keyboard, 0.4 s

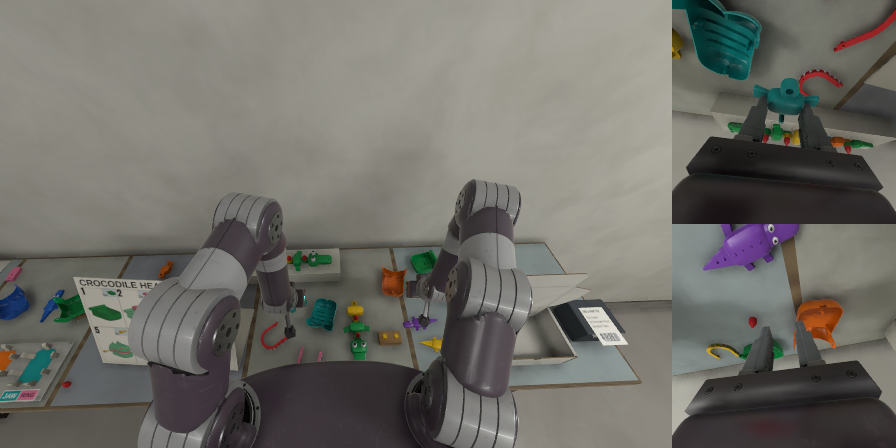R 264 812 402, 1 91 41, -100 -1 3, 33. L -137 788 367, 0 90 44, -100 1 -1, 44. Base. Head -2 49. Camera 892, 0 76 65, 100 0 0

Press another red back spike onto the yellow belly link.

R> d53 f18 w17 e1 L> x10
